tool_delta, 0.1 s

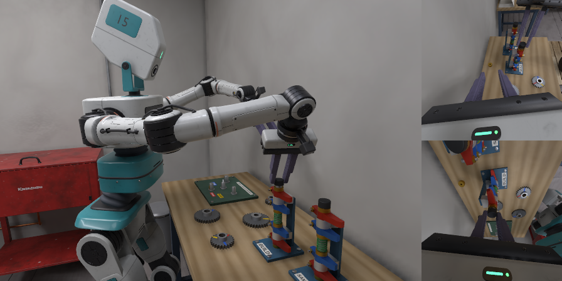R 190 263 731, -2 87 50, -100 -1 -2, 27. L 237 213 936, 37 71 -60, -85 0 -52, 39. Base. Camera 491, -1 20 98, 100 3 0

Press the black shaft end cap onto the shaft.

R500500500500500500474 L500500500 B500500500
